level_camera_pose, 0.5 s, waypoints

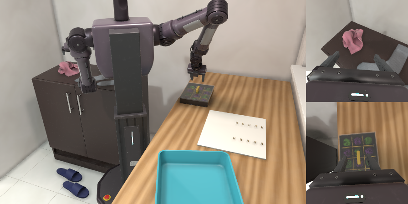R 277 673 1530, 17 87 46, 93 0 -36, 60. L -582 562 1764, -29 66 69, 96 18 23, 110. Base. Camera 809, -1 48 88, 100 2 0
R569668632517587546593500464060 L355641691471566569596518523110 B500500500

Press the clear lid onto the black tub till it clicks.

R569663631512595530593500464060 L355640691471566570596518523110
